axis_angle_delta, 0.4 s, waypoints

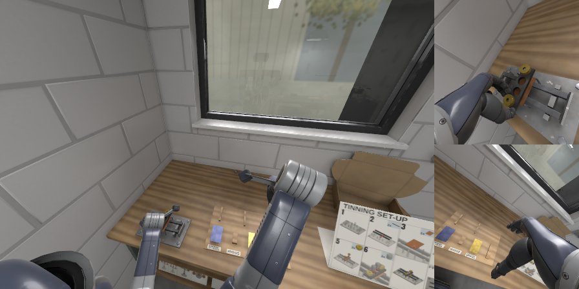R 466 -38 398, 0 0 -100, 100 0 0, 96, tips 15 -12 123, 21 106 124, 4 106 125, -13 107 122, -28 104 102. L 413 444 75, 1 1 -100, -50 -87 -1, 34, tips 15 -22 125, 24 -71 126, 6 -71 126, -10 -41 66, -21 -39 59. Base. Camera 118 30 803, 82 27 -51, 31 -95 0

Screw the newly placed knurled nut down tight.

right position: 0.0 0.0 0.0; rotation: 0.84 -0.52 0.12 0.1
left position: 0.2 0.0 -0.1; rotation: 0.00 0.00 1.00 48.5; gripper: 3.4; thumb: 0.0 0.0 0.0; index: 0.0 0.0 0.0; middle: 0.0 0.0 0.0; ring: 0.0 0.0 0.0; little: -0.1 0.0 0.0
base: 0.0 0.0 0.0
